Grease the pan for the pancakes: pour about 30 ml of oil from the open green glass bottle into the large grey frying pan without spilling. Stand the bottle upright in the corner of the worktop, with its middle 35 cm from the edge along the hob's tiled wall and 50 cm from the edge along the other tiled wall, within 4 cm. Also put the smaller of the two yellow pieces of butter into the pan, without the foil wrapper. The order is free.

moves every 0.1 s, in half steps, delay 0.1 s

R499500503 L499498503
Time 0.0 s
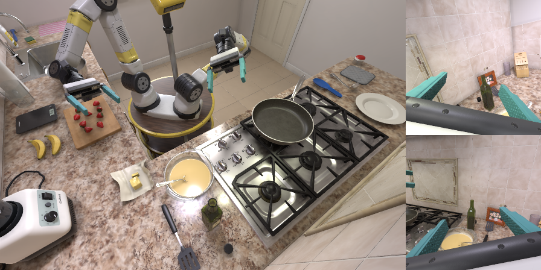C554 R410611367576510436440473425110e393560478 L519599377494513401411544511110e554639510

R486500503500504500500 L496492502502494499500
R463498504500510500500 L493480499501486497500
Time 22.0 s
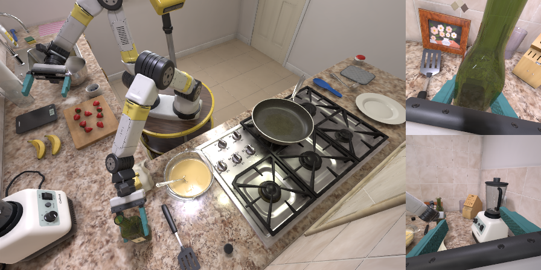C554 R347611384521510403406474477110e401561485 L440678272525550417404500471058e460586384

hold
hold
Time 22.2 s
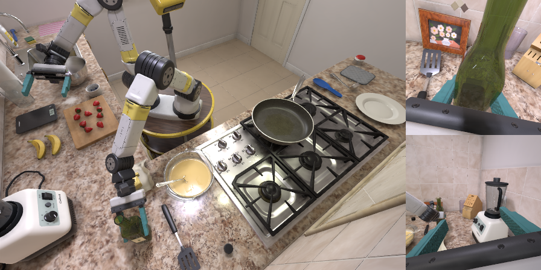C554 R347611384521510403406474477110e401561485 L440678272525550417404500471060e460586384

hold
hold
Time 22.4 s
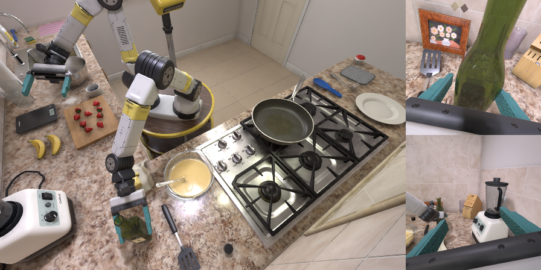C554 R347611384521510403406474477110e401561485 L440678272525550417404500471084e460586384

hold
hold
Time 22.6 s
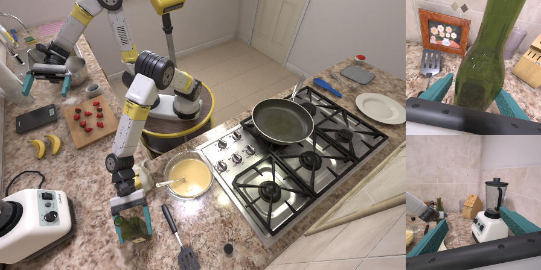C554 R347611384521510403406474477110e401561485 L439678272525550417404500471084e460586384

L498494513
L494484531
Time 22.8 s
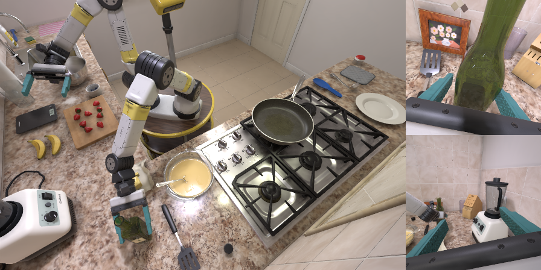C554 R347611384521510403406474477110e401561485 L439678272525550417404500471084e460586384

L488472554
L482460573
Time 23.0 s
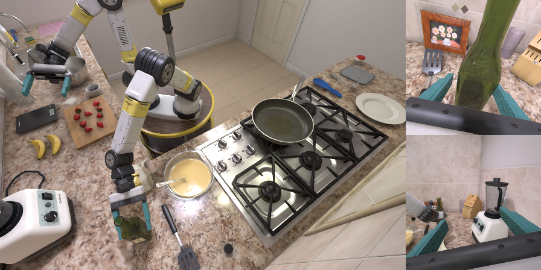C554 R347611384521510403406474477110e401561485 L438676276525550417404500471084e460584386

L475460584505498502500
L471468590511496503500
